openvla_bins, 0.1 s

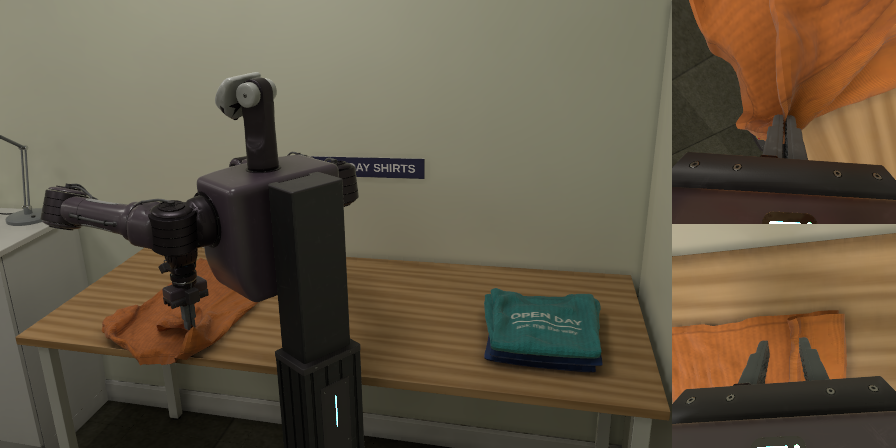R -278 54 2350, 13 80 58, 96 5 -28, 35. L -396 271 1846, 4 94 35, 74 -26 62, 3. Base. Camera 938, -5 -94 -33

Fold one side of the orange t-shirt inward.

128 128 128 128 128 128 82 134 130 126 128 125 127 12 128 128 128
